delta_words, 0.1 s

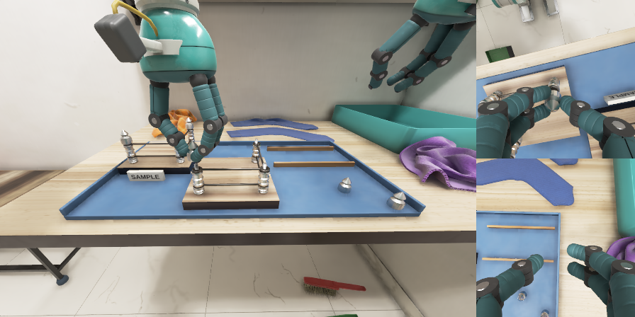R 281 8 331, -4 89 46, 100 -1 9, 26, tips 0 -22 146, 12 21 147, -12 21 147. L -68 93 212, 1 100 -1, -96 2 27, 8, tips 0 13 145, 12 -13 146, -12 -12 146. Base. Head -1 28. Camera 202, 0 46 89, 100 0 0

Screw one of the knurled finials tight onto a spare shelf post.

R right 0 open 1t500500500i500500500m500500500 L right 1 down 6 away 1 tipaway 0 close 8t500488495i500511496m500508497 B500500500 E500499
